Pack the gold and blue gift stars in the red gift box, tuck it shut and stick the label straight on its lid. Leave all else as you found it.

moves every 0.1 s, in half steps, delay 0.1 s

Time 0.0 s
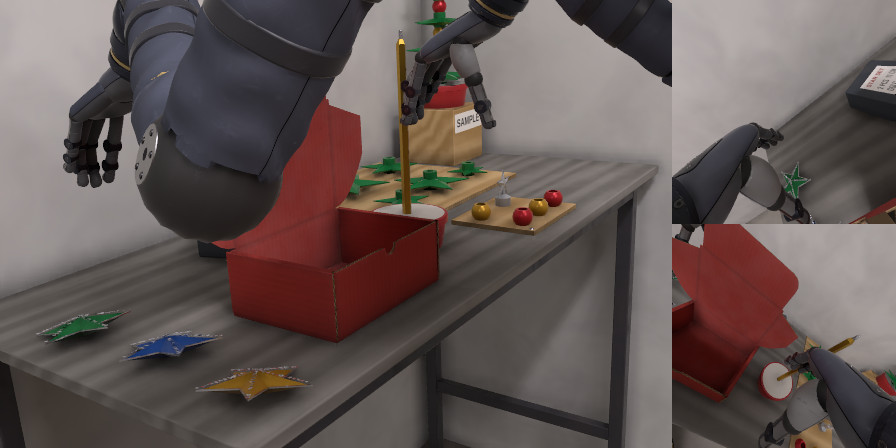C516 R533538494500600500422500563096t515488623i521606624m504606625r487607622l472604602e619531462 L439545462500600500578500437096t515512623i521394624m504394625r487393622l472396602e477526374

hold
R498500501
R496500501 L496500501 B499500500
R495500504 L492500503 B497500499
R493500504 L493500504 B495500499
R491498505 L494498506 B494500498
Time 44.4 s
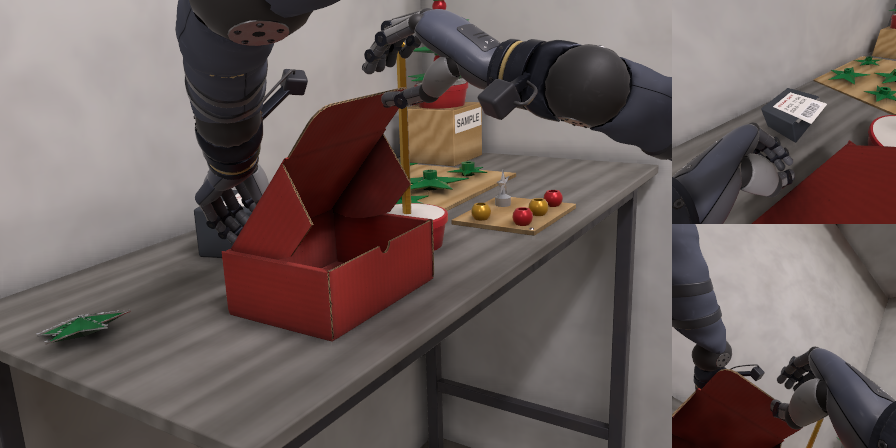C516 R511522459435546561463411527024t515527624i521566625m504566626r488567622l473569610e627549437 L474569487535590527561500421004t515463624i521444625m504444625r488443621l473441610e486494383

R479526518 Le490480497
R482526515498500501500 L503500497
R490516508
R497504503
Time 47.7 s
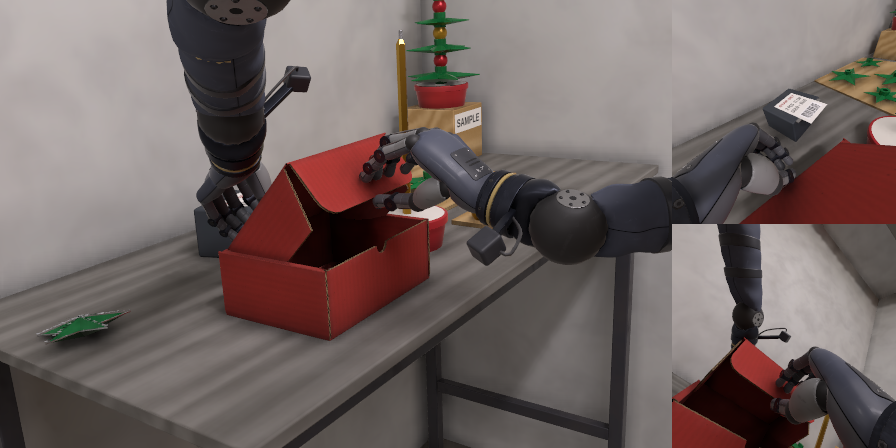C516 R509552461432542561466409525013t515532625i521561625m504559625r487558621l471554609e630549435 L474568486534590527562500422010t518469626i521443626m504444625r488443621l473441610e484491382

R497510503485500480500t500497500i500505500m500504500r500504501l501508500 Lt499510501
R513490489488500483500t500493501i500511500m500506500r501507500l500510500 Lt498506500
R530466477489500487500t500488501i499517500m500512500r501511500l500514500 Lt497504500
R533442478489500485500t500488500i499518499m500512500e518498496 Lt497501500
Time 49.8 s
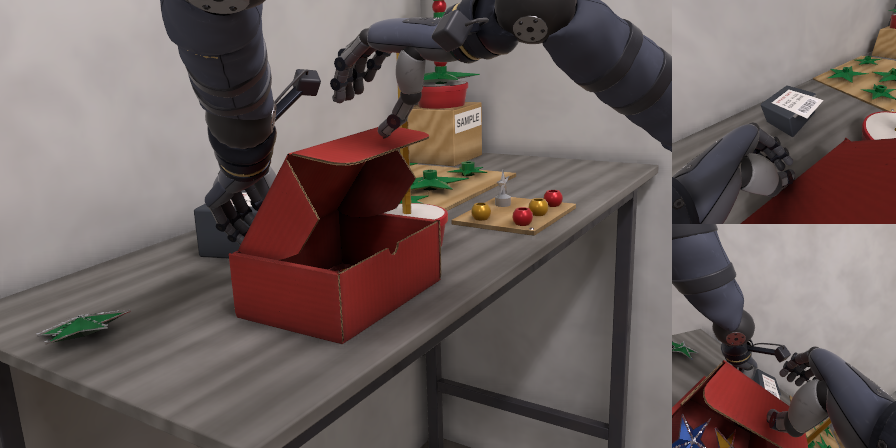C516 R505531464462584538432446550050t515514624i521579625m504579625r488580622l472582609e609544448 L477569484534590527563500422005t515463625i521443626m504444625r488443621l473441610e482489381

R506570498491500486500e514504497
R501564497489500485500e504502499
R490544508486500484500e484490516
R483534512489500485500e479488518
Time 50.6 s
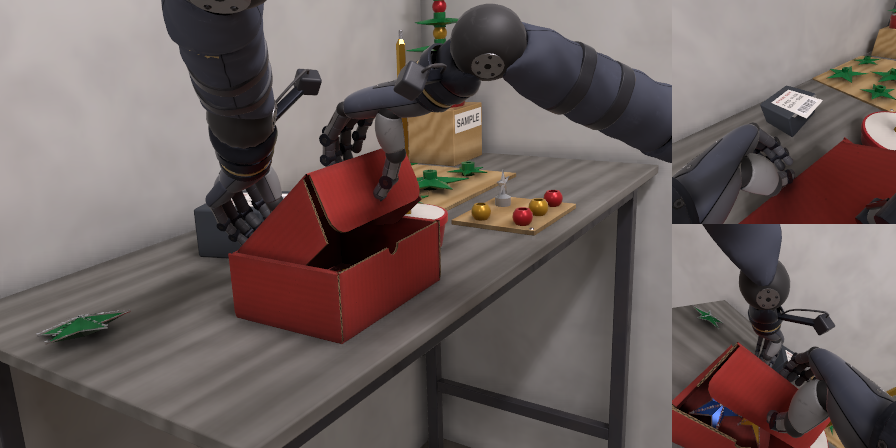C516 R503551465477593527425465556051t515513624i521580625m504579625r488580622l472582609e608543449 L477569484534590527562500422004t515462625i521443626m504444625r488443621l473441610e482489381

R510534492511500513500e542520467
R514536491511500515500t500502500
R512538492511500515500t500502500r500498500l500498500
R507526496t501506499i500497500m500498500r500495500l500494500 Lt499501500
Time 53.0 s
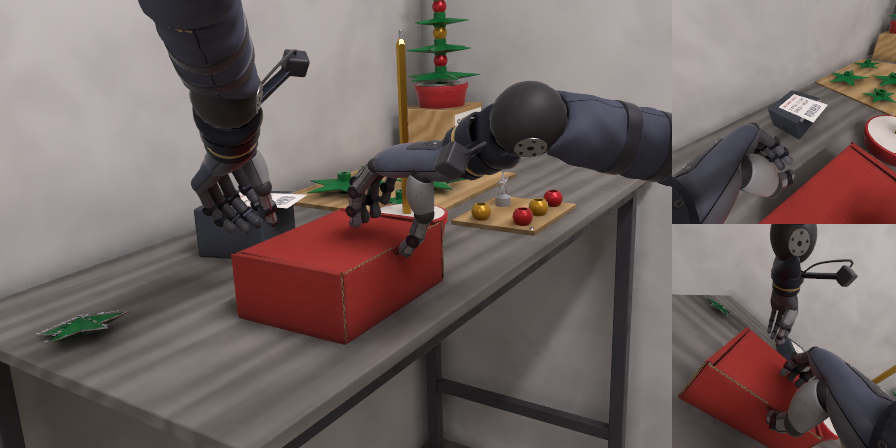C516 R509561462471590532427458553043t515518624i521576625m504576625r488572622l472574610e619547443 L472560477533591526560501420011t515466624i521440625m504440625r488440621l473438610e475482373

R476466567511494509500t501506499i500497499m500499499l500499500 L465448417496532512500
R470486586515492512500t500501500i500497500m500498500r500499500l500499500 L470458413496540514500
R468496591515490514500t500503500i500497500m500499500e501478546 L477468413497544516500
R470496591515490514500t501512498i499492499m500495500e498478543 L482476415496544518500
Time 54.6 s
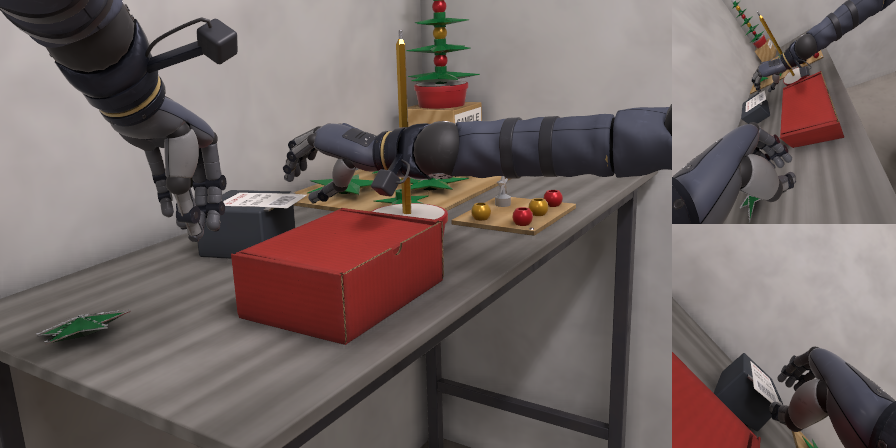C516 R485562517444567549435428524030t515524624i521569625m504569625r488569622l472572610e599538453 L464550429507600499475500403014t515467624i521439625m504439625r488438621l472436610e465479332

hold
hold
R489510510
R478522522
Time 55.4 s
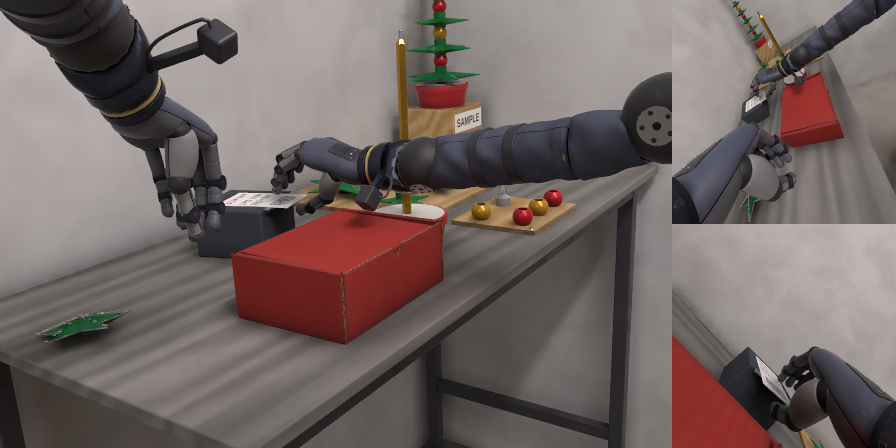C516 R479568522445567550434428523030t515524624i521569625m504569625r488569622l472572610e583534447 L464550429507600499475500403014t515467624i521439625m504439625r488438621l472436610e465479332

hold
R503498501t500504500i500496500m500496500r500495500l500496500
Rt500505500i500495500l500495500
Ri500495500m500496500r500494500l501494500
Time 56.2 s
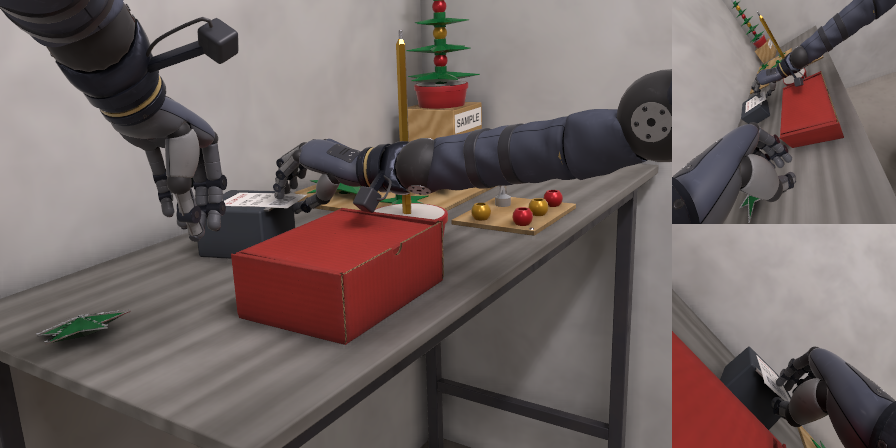C516 R480568522444567549434428523014t515532624i521560625m504562625r488559622l472561610e583534447 L464550429507600499475500403014t515467624i521439625m504439625r488438621l472436610e465479332

Rt500504500i500495500m500496500r500494500l500494500
Rt500504500i500495500m500495500r500494500l500494499
Rt500499500i500500499m500495500
Rt500499500i500500499m500495500l500497500
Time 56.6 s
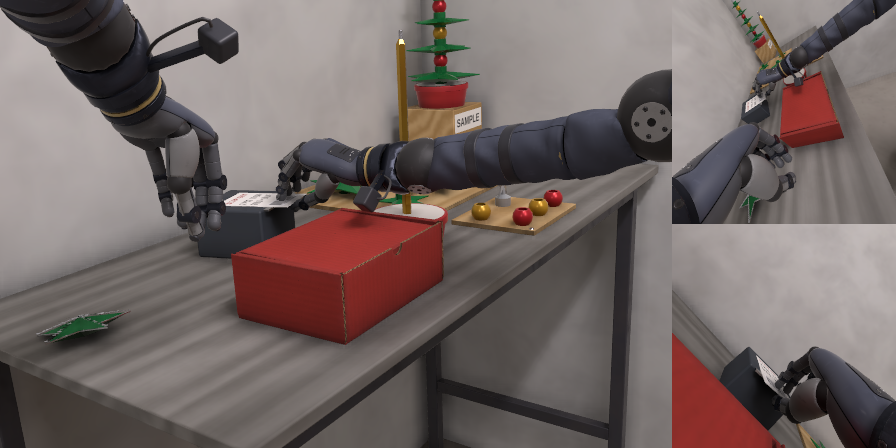C516 R480568522444567549435428523008t515534625i521557626m504556625r488552622l472554609e583534447 L464550429507600499475500403014t515467624i521439625m504439625r488438621l472436610e465479332

Rm500495500
Rt500503499i500498500m500500499
Rt500510498i499496499m500499499
hold
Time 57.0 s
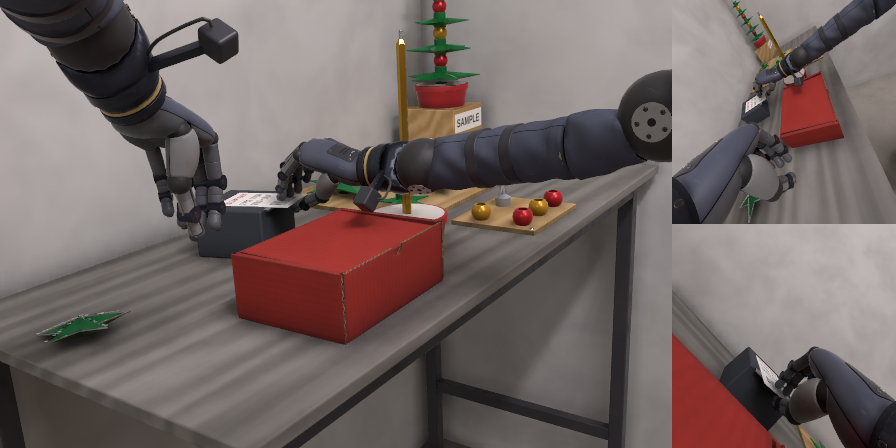C516 R480568522444567549435428523007t515534624i521557625m504555625r488551622l472553609e584534447 L464550429507600499475500403014t515467624i521439625m504439625r488438621l472436610e465479332

Rt501509498i500495498m500498499
Ri500494498m501496498r500499500
Rt502507498i500493498m501495498l500499500
Rt501508498
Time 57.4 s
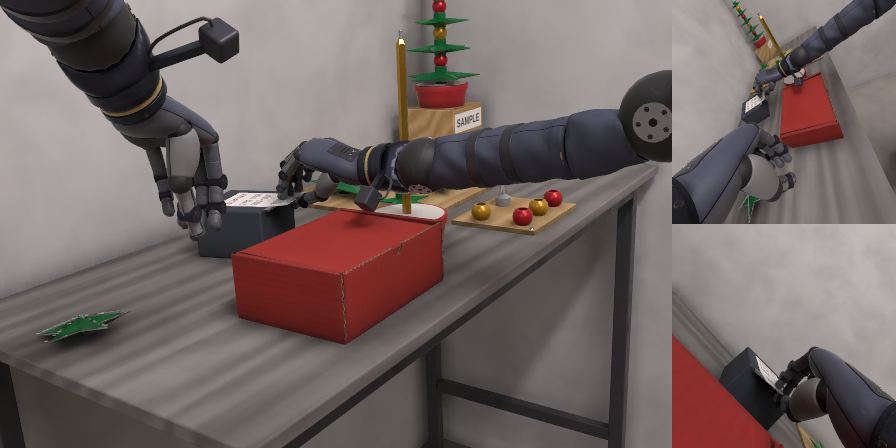C516 R480568522444567549435428523003t515537624i521556625m504555625r488550622l472552609e584534447 L464550429507600499475500403014t515467624i521439625m504439625r488438621l472436610e465479332

R498502501t501509497i499493498m500495498
R498490501t501510497i499492497m500494498
R500476500t501510497i499491497
R500466500500500500500m500495498r500499500
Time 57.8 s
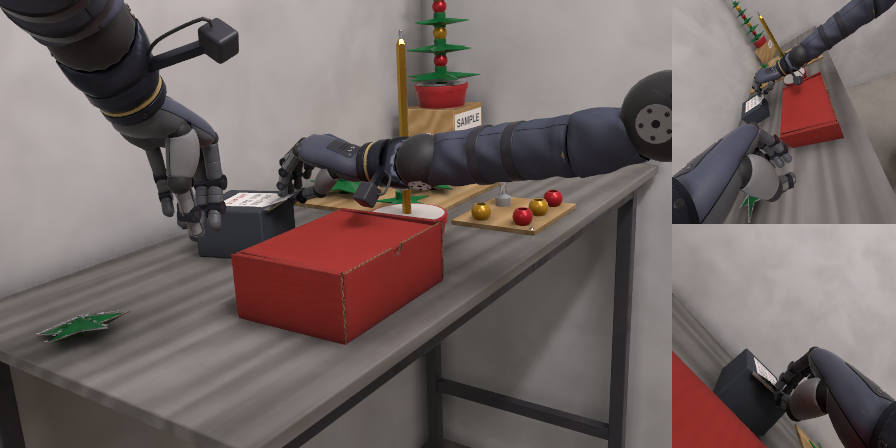C516 R479565522444567549434428523000t515540623i520553625m504552625r488550622l472552609e586535449 L464550429507600499475500403014t515467624i521439625m504439625r488438621l472436610e465479332

R502456499501500502500t501509497r500497499l501499500
R504438499503500508500
R503424497504500511500t501505499i500496499m500497499
R505424484504502511500
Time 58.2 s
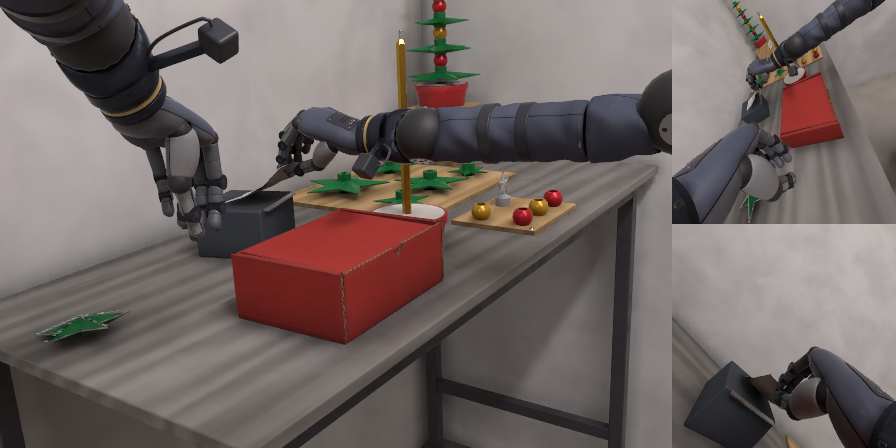C516 R480552522441563551438425522000t515541623i520553625m504551625r488547621l473551609e594534457 L464550429507600499475500403014t515467624i521439625m504439625r488438621l472436610e465479332

R512432466505504509500
R522460435506506504500t501506498i500495498
R531482411506510500500t501507497
R536496401506512498500t501509497i500494497m501496498e538544438
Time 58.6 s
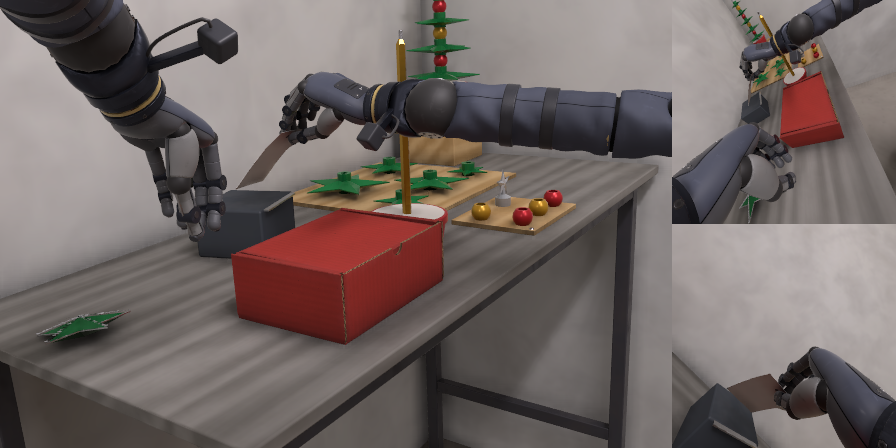C516 R485543509442559556442422522000t515540624i521552625m504551625r488547621l473551609e603540454 L464550429507600499475500403014t515467624i521439625m504439625r488438621l472436610e465479332

R535500399506514498500e536536444
R534504402506514498500t501510497i499493498r500499500l500499500e536524464
R534502402506512498500m500495498e535512484
R534502402505512496500i499492497e528510484
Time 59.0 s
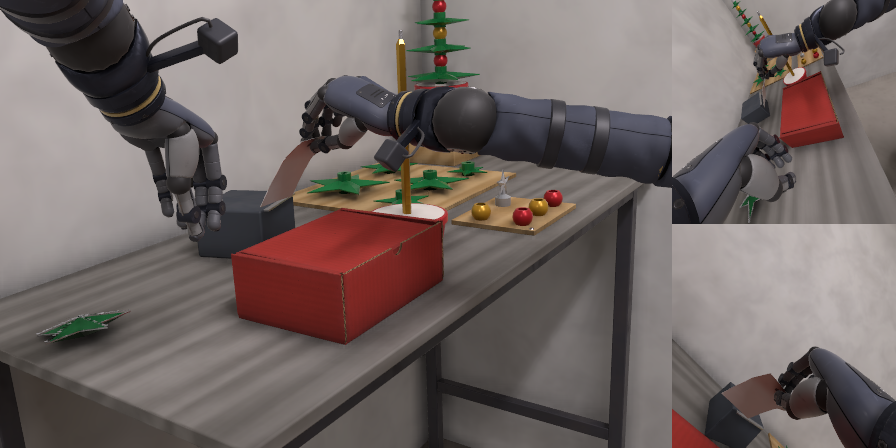C516 R493543487449558563443422525000t515541624i520552625m504551625r488547621l473550610e612545446 L464550429507600499475500403014t515467624i521439625m504439625r488438621l472436610e465479332

R535502404505514496500e518510483
R531504416504512499500e511512475
R522502433504510499500t501511496m500495498r500499500l500499500e507512466
R512500460
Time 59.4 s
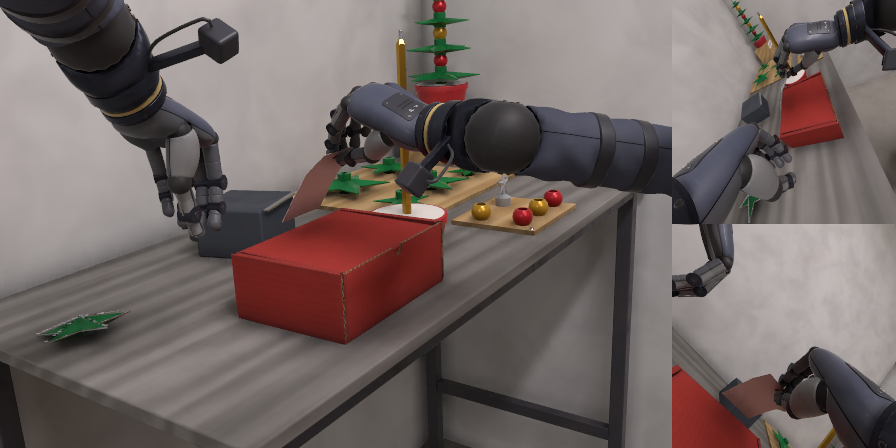C516 R500543469455556569444422528000t515540624i520552625m504551625r488546621l473550609e615548440 L464550429507600499475500403014t515467624i521439625m504439625r488438621l472436610e465479332

Rt500509497i500494498
R500502500t500507498m501496498
hold
hold
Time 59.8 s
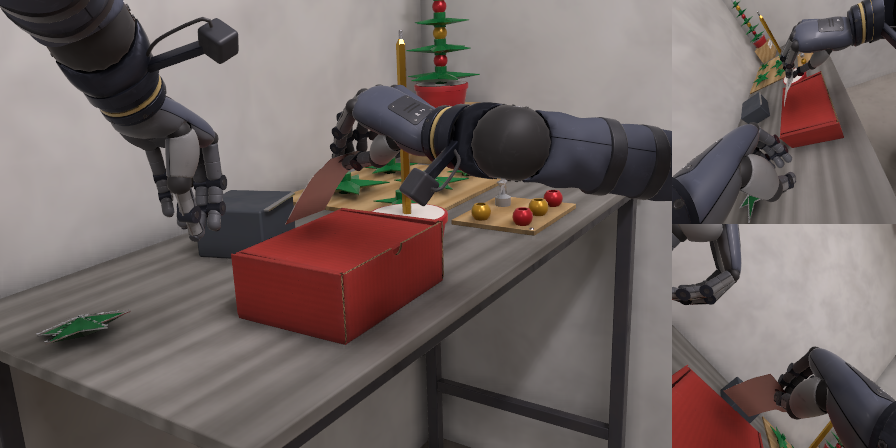C516 R500543468456556570444422528000t515540624i521552625m504550625r487546621l473549609e615548439 L464550429507600499475500403014t515467624i521439625m504439625r488438621l472436610e465479332

R499498498i500495498
R499502498 L503500501
R501518497503498497500 L513502519
R504534494505496496500 L526504538
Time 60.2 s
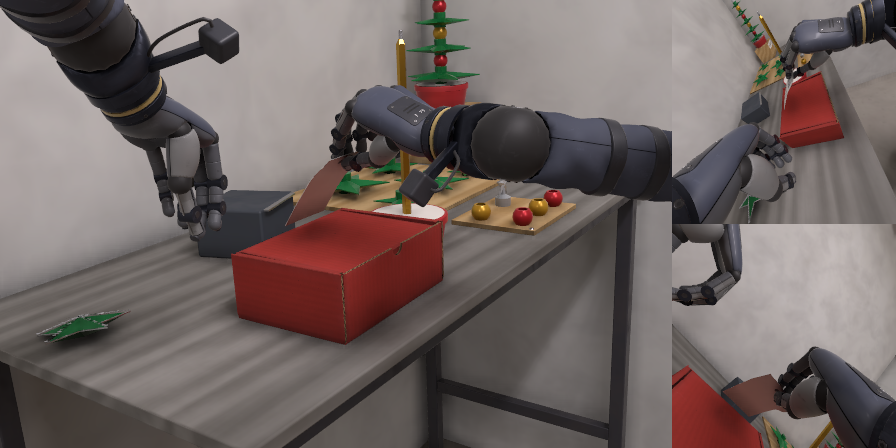C516 R500545467456556570443422527000t515540624i521552625m504550625r487546621l473549609e615548439 L465550431507600499475501403014t515467624i521439625m504439625r488438621l472436610e465479334

R512538492503496497500 L535506554
R517538488 L540506560
R518538485 L543506564e508496561
R516538486 L542504562
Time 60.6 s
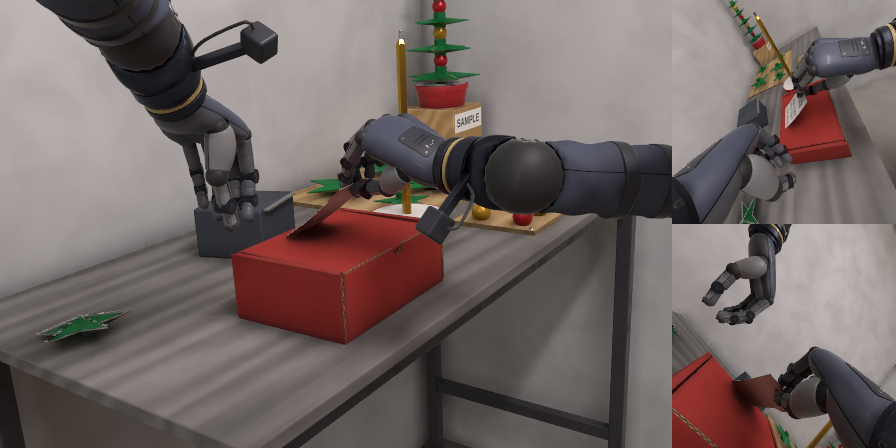C516 R503553464455556570442423524000t515540624i521552625m504550625r487546621l473549609e620549437 L473551444507600498475500403014t515467624i521439625m504439625r488438621l472436610e466480346

R515540489 L534504552
R512536492 L526504538
R507522496 L515502520
hold
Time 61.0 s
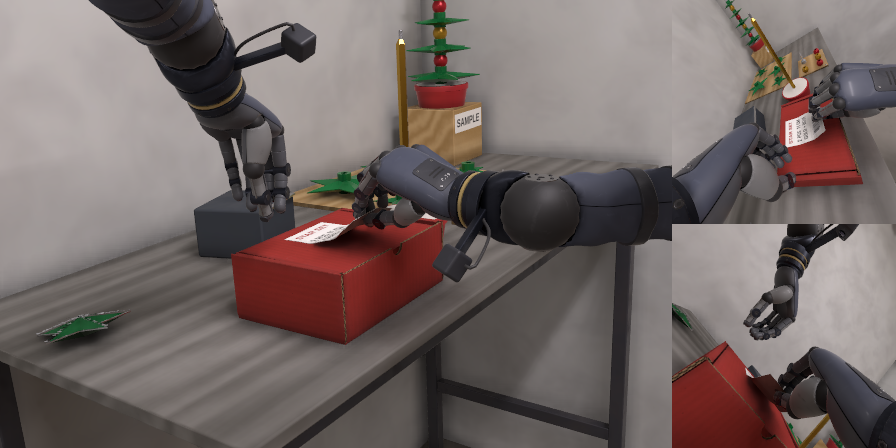C516 R506560463455556570442423524000t515540624i521552625m504550625r488546621l473549609e622549436 L479552452507600498475500403014t515467624i521439625m504439625r488438621l472436610e468481355

hold
hold
Rt500506498i500496498m500497498 L519510525
Rt500502500i500499500m500499500 L540522550
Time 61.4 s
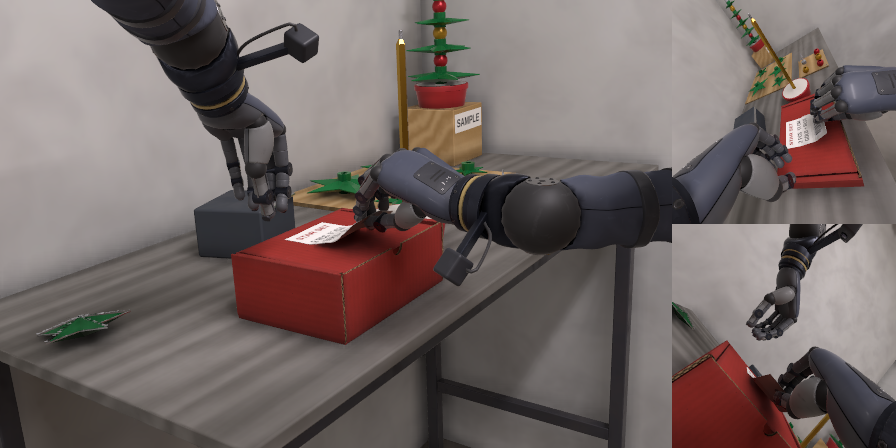C516 R506560462455556570442423524000t515540624i521552625m504550625r488546621l473549609e622549436 L480553454507600499475501403014t515467624i521439625m504439625r488438621l472436610e468481357

Rt500499500i500501500m500501500r500501500l500501500 L553530564
Rt500498500i500502500m500502500r500503500l500503500 L555532568e535514571
Rt500496500i500503500m500503500r500504500l500504500 L546530554
Rt500495500i500505500m500505500r500505500l500505500 L528530533
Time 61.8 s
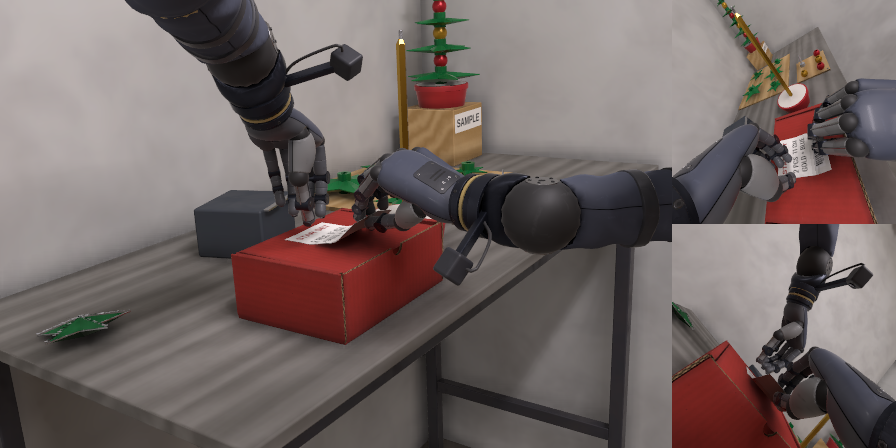C516 R506560463455556570442423525000t516538624i521554625m504553625r488548621l473551609e622549436 L491560468507600498475500403014t515467624i521439625m504439625r488438621l472436610e475485371

Rt499489500i500510500m500512500r500512500l499515500 L513532514
Rt499489500l500513500 L503528503
Rt499490499r500508500l500508500 L500518500
Rt499494499r500507501l500504500
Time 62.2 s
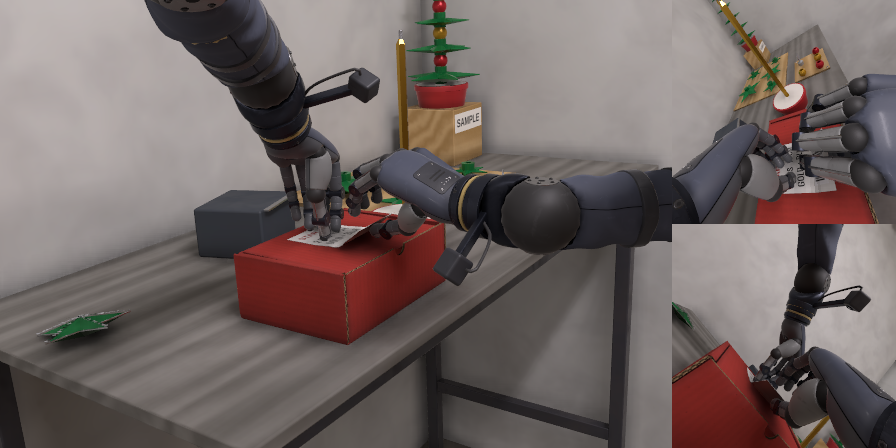C516 R506560463455556570442423524023t515526624i521563625m504564625r488560621l472565609e622549436 L493564470507600499476501403013t515467624i521439625m504440624r488438621l472436610e478489374

Rt499500500
Rt500504501 L497510497498500501500m499498501
Rt500505501 Li500499500m499498502
Lm499497502
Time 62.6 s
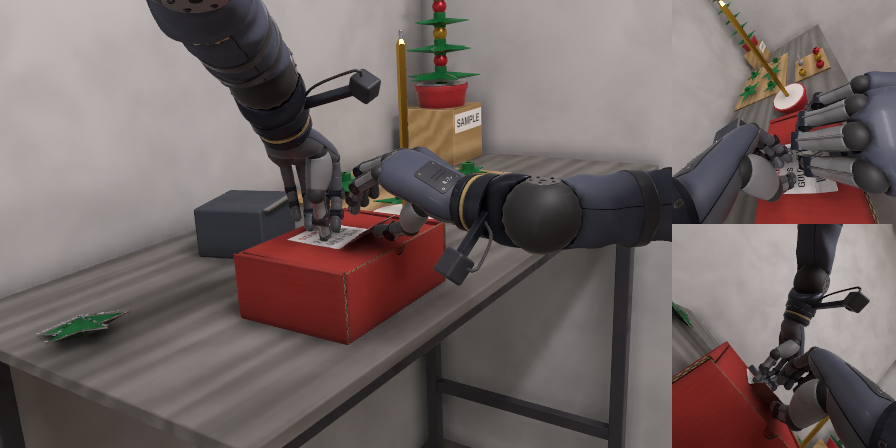C516 R506560462455556570442423524022t515527625i521564625m504565625r488564622l472567610e622549436 L493565470507600499476501403013t515468624i521439625m504440624r488438621l472436610e478489374

Rt500502500 Li500498500
hold
Li500499501m500496503
hold
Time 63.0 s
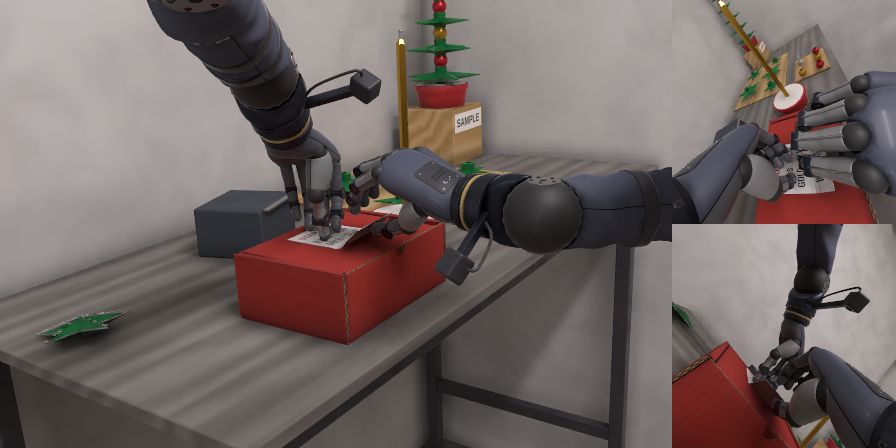C516 R506560462455556570442423524020t515529625i521564625m504565625r487564622l472567610e622549436 L493564470507600499476501403013t515468624i521439625m504440624r488438621l472436610e478489374

hold
R497502503 Lm500495502
Lm500495503
Li500499500m500494503
hold
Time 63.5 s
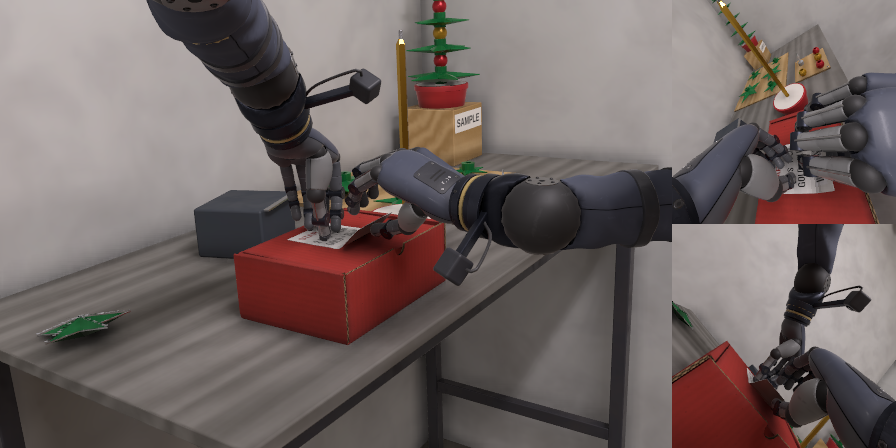C516 R506560463455556570442423524020t515529625i521564625m504565625r487564622l472567610e622549436 L493564470507600499476501403013t515468624i521439626m504440625r488438621l472436610e478489374

hold
R508502493 Lm500493503
R517500488
R523500488 Lm499492503
R529498492
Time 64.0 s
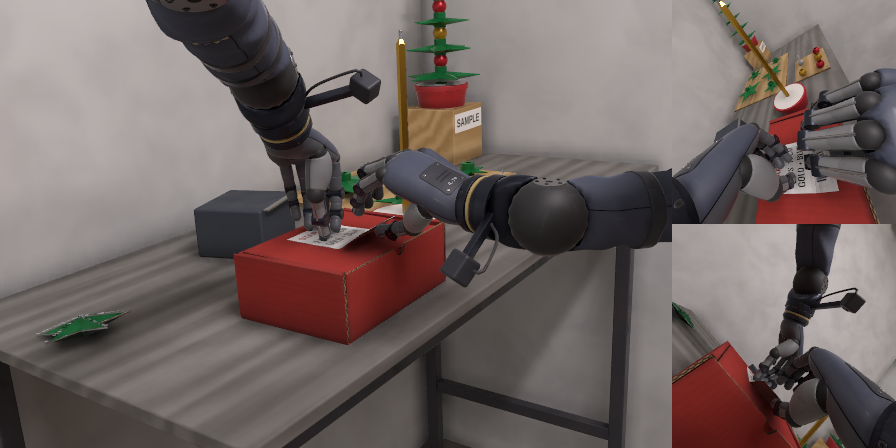C516 R508560461455556570442423524020t515529625i521564625m504565625r487564622l472567610e625549435 L493564470507600499476501403014t515468624i521438626m504440625r488438621l472436610e478489374

R541494497
R547490501e546494512 L497510499
R531492504 Lm499492504
R510498503
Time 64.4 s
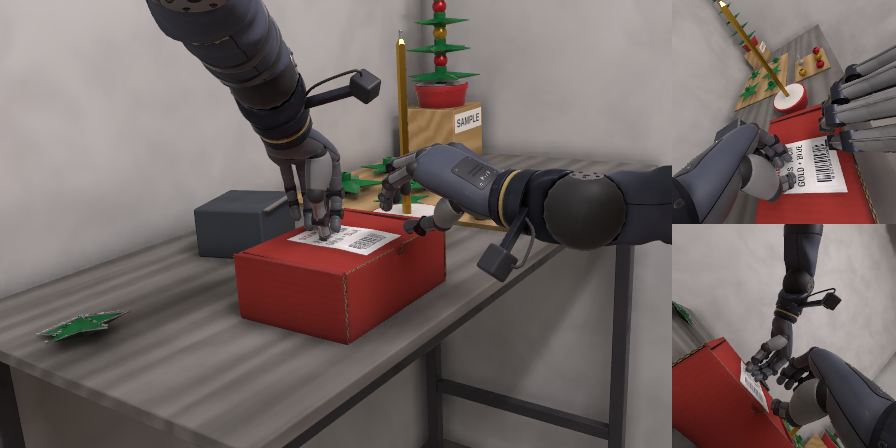C516 R518558460455556570442423524020t515529625i521564625m504565625r487564622l472567610e633549436 L493564470507600499476501403014t515468624i521438626m504440625r488438621l472436610e478489374

Li500500499m500491504
hold
R499500504t500496500i500504500m500504500r500504500l500504500 L499506496
R516486522492500496500t500488500i500513500m500512500r500513500l501512500 L508486491i500500501m499490504
